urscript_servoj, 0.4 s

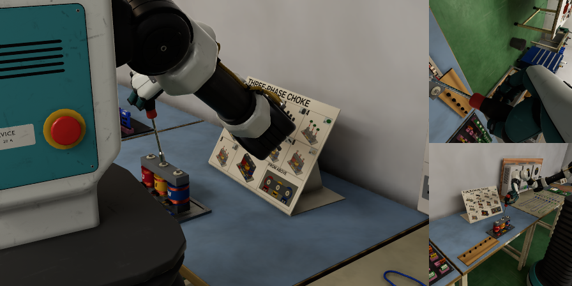R joints 18 47 106 72 -74 -106, 538 -370 278, 79 -12 -60, -10 94 -32, 23, tips 15 25 124, 23 64 125, 6 60 125, -10 44 56, -22 42 51. Torso joints 447. Base. Camera -712 85 663, 83 -42 -35, -46 -89 -1
servoj([0.3068, 0.8220, 1.8565, 1.2584, -1.2992, -1.8431])
rq_move(195)
set_thumb([0.015, 0.025, 0.124])
set_index([0.023, 0.064, 0.125])
set_middle([0.006, 0.060, 0.125])
set_ring([-0.010, 0.044, 0.056])
set_little([-0.022, 0.042, 0.051])
set_torso([0.447])
set_base([0.000, 0.000, 0.0000])

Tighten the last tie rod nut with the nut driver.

servoj([0.2987, 0.8232, 1.8620, 1.2572, -1.2933, -1.8412])
rq_move(234)
set_thumb([0.018, 0.050, 0.116])
set_index([0.021, 0.049, 0.120])
set_middle([0.005, 0.050, 0.120])
set_little([-0.021, 0.041, 0.051])
set_base([0.000, 0.000, 0.0001])
